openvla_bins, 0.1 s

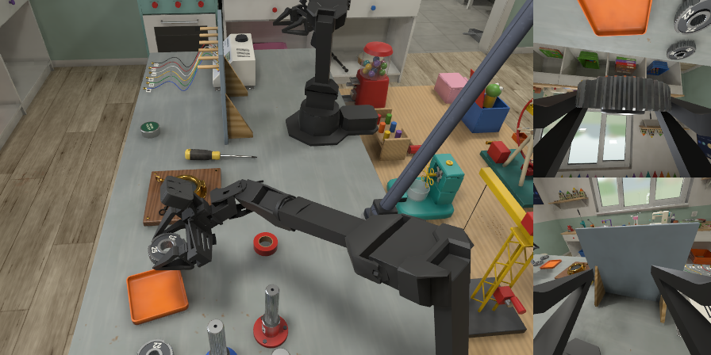R 45 -466 1258, -90 41 -16, -39 -59 71, 66. L -201 135 749, -83 51 23, 21 66 -73, 65. Camera 770, 1 -75 -66

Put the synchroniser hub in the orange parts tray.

128 128 128 128 128 128 255 120 137 140 128 125 125 234
